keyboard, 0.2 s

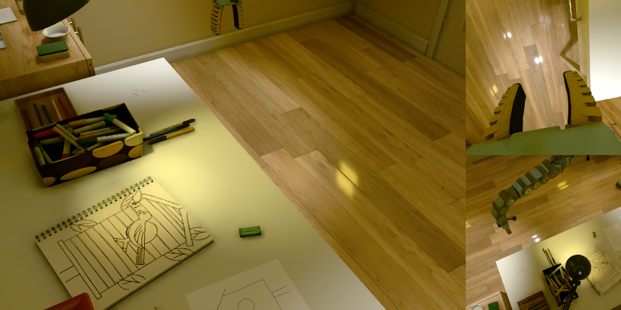R -22 694 1391, -1 100 -5, -86 -4 -52, 63. Camera 947, 0 66 75, 100 1 0

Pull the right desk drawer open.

> a11 f38 s10 k4 j6 x10
